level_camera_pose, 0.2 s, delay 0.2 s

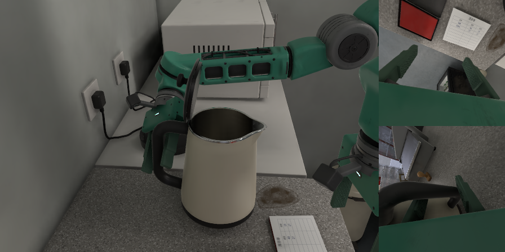R -86 398 481, -17 50 -85, -68 57 47, 57. L 235 397 320, 0 100 0, -4 0 100, 104. Base. Camera 521, -3 53 85, 100 5 0
R478599370483550415432557547057 L559599330500600500496500600104 B500500500

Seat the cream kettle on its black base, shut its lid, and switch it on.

R479588373483550415435559548052
